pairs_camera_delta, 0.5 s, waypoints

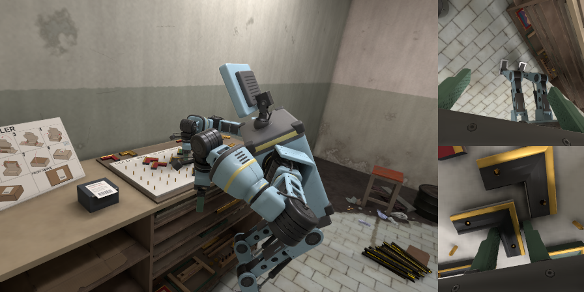R -185 88 1434, -10 93 34, -7 -35 93, 34. L -59 160 852, -11 81 57, 2 -57 82, 110. Base. Camera 1486, 11 -94 -34

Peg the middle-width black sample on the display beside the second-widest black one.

R: position x=-4 y=-24 z=-16 rotation rx=-0.4 ry=-0.2 rz=+0.1 grip=-2 | L: position x=+0 y=+0 z=+0 | base forward=+0 left=+0 turn_left=+0.0
